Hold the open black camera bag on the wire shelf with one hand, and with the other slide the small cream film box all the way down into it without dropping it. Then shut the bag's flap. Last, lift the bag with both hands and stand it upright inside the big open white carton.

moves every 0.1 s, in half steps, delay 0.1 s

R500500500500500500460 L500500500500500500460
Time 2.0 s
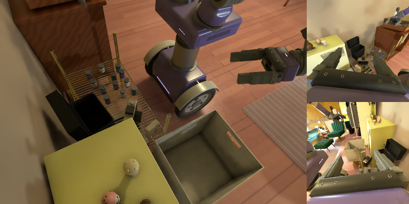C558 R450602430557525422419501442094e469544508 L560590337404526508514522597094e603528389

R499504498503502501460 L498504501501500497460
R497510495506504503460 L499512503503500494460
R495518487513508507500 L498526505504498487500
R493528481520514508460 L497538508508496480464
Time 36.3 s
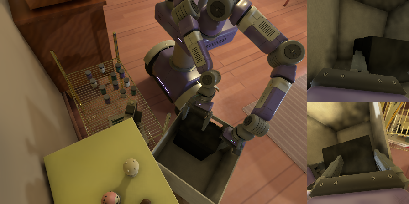C558 R558695343485587452421518558094e541613434 L589712320467594492423478561000e636620384

R515516494495498494500 L487530509
R516508492494498492500 L488522508
R514504493 L487516509
L484508508
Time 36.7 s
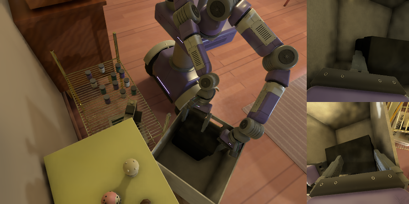C558 R559699343486586452421519558094e543617435 L589720321467594493423478560000e634625384

L486502507
hold
hold
hold
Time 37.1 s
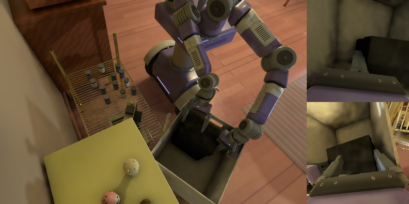C558 R559699343486586452421520558094e543617435 L589721321467594493423478560000e633626384

hold
Re492510502
R510498493 L488498504
R504500498498498496500 L494498501500500500500
R499502503501500502500 L501498497
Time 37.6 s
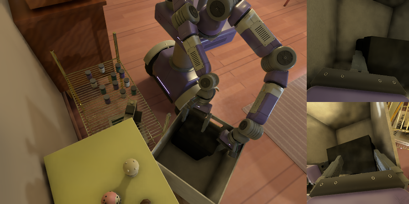C558 R559699343486586451421520558094e542618435 L589721321467594493423478560000e633626384

R499502507503500505500
R499500512505500509500
R500494513506500508500 L501498497
R503486514506500508500 L501492497
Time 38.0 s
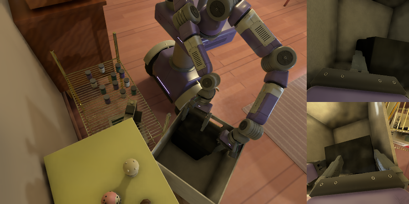C558 R559700345482587454420514558094e543618435 L589721321467594493423478560000e633626383

R506476515 L501484497
R506464515 L502472499
R504446516499500498500 L502452499
R507434517497500495500 L502436499
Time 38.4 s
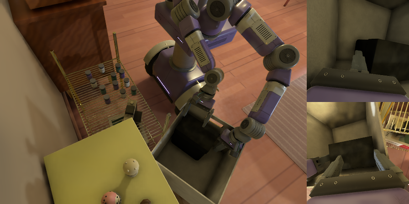C558 R560693348480587456419511558094e540612434 L589716320467594493423478560000e634624383

R506432515497500495500 L502430499
R506438511498500496500 L500436500
R504454507 L500452500
R502470504499500498500 L500470500e505486502
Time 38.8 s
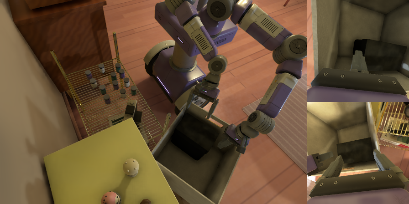C558 R561679351482587454420515558094e532598433 L589702320467594492423478560000e638614384

L500486500e504496503
Le501500502
R500500500
hold
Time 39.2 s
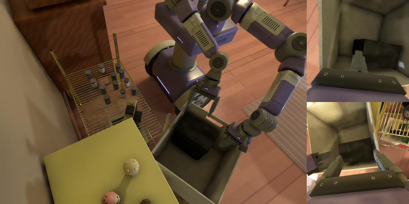C558 R561676351483587454420515558094e531595434 L589699320467594493423478560000e639612385

R501500502 L501498502500500500540
R501494506 L501484502500500500540
R499482512 L502464504500500500540
R498472519 L502438508500500500540
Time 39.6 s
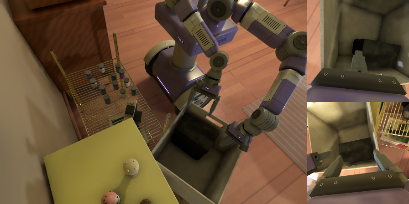C558 R561675352483587454420515558094e530594434 L589697320467594493423478560000e639611385

R500464522 L501420511500500500540
R500460527e475468508 L503414510500500500540
R499464525e478470509 L502422508502500499538
R498474519 L501442506
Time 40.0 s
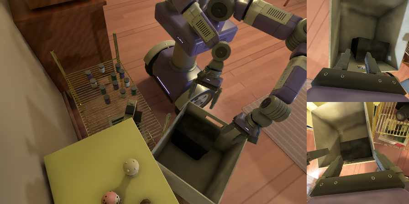C558 R561668358483587454420515558094e526587435 L590680322467594492423478560054e642599388

R501484511 L502464504500500500500
R500494504 L501484502
R500498500
hold
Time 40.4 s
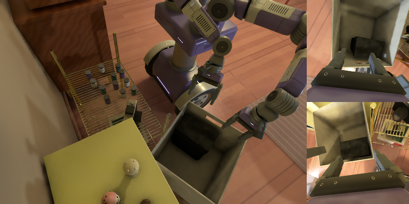C558 R561665360483587454420515558094e524583436 L590673323467594493423478560070e643593389

hold
hold
hold
hold
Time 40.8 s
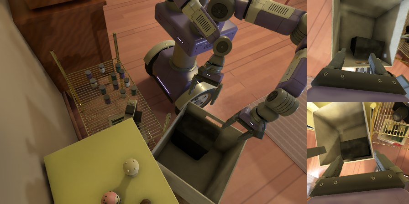C558 R561664360483587454420515558094e524583436 L590673323467594493423478560070e643593389

hold
hold
hold
hold
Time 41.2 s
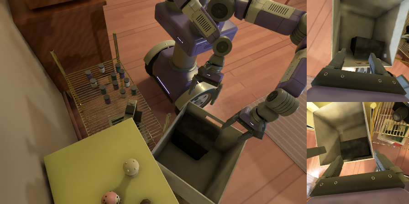C558 R561665360483587454420515558094e524583436 L590673323467594493423478560070e643593389

done
